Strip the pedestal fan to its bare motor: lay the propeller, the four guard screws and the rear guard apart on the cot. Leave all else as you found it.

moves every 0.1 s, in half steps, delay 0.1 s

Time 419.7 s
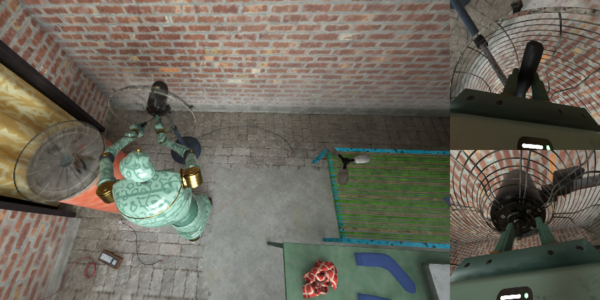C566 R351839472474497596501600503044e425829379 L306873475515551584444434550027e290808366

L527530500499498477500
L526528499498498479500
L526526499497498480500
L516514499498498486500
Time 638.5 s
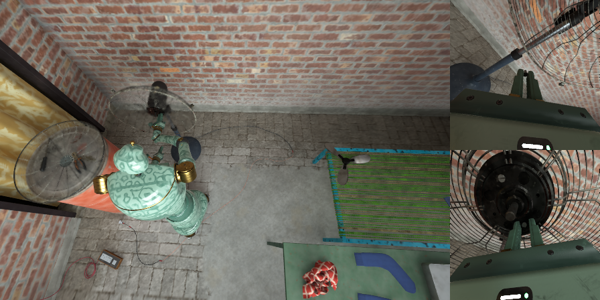C566 R353842480503499600592461497018e414818396 L337911437512524596573432508009e297847346

R500500500503498611500
R500498497502496613500
R501498498502496613500
R503500500502498610500
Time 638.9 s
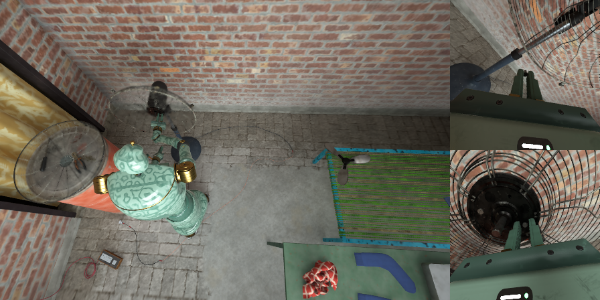C566 R353842480502499600590543498018e414822394 L337911437512524596573432508009e297847346

R500500500502498610500
R498500499502498613500e495514486
R501498498503498611500
R501500498502498610500
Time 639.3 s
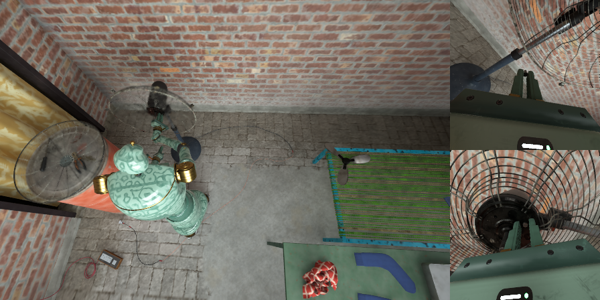C566 R353842480503498600529596501018e413826390 L337911437512524596573432508009e297847346

R500500500502496610500
R500498500502496610500
R501500498500498612500
R501498498502498613500e492508487
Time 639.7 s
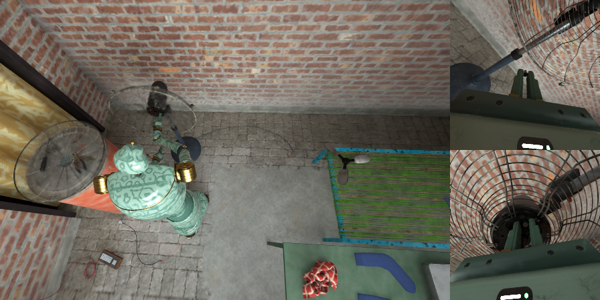C566 R353842480502499600448585502018e412830386 L337911437512524596573432508009e297847346

R500498500503498611500
R500500500502498610500
R501502498500498612500
R500498500502496613500
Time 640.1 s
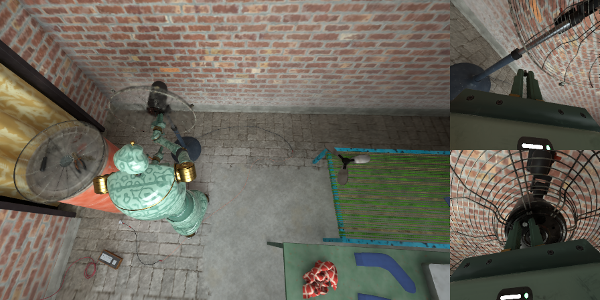C566 R353842480503499600404529503018e410831384 L337911437512524596573432508009e298847346

R500498500502496613500
R500500500501498604500
R501500498501500563500
R501500498501500523500
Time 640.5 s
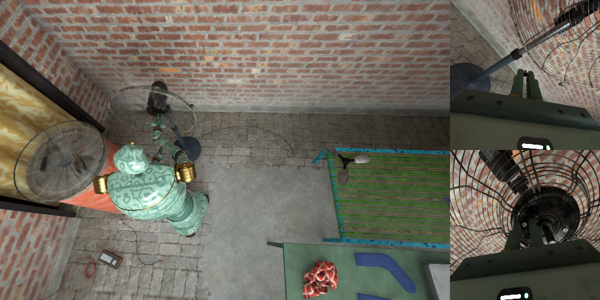C566 R353842480503499600413451502018e408833380 L337911437512524596573432508009e298847346

hold
hold
R500498500500500453482e509496511
R500498500499502406500
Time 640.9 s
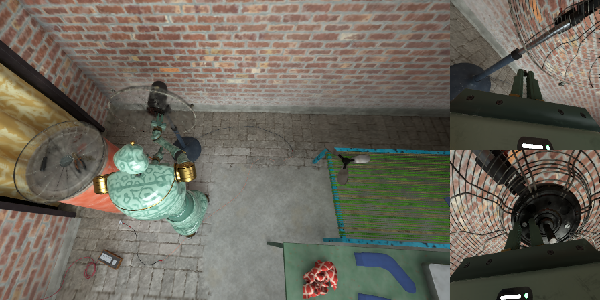C566 R353842480503499600408462502009e408833381 L337911437512524596573432508009e297847346

R500498500500502388500
R500498500500502388500
R502498501500502388500e510488520
R502498501498502390500
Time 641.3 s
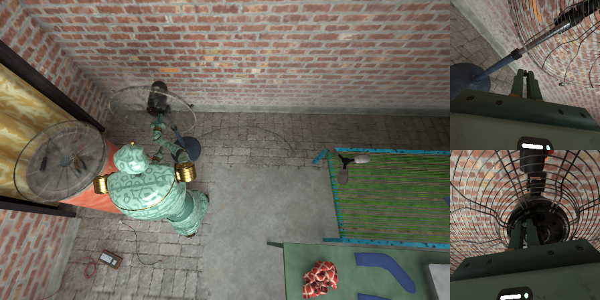C566 R353842480503498600410543503008e410831384 L337911437512524596573432508009e297847346

R502498501498502387500
R502498501500502388500
R502498501498502390500e507484520
R502498501500502388500
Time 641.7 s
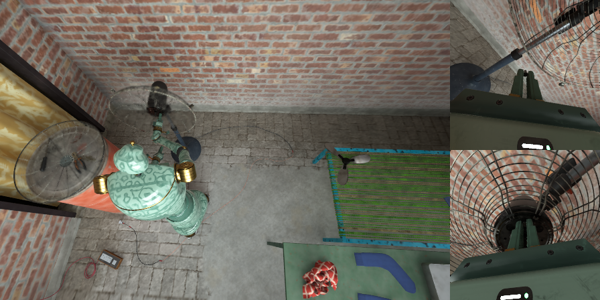C566 R353842480502499600462592502008e412829386 L337911437512524596573432508009e297847346

R502498501500502388500
R502498501500502388500
R502498501500504388500e503478517
R503498500500502388500
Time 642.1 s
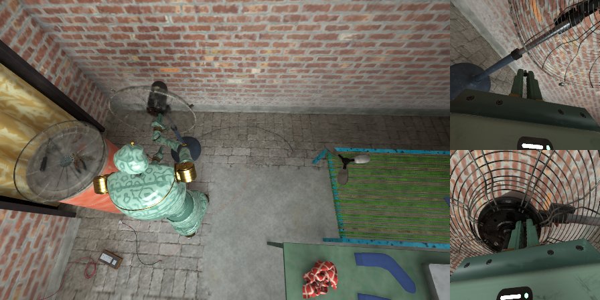C566 R353842480503499600552585500008e413825391 L337911437512524596573432508009e297847346

R503498500498502390500
R502498501498502390500
R502498501500502388500
R502498501500502388500e500474517
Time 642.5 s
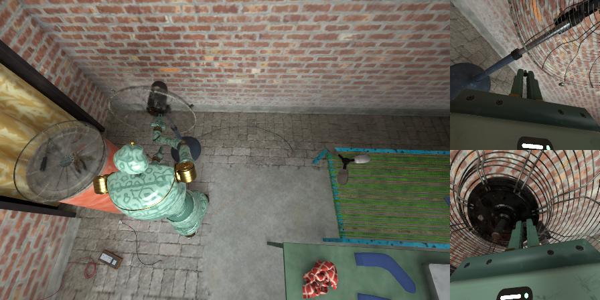C566 R353842480502499600598518498008e414821394 L337911437512524596573432508009e297847346

R502498501500502388500
R502498501500502388500
R502498501498502390500
R502498501498502390500
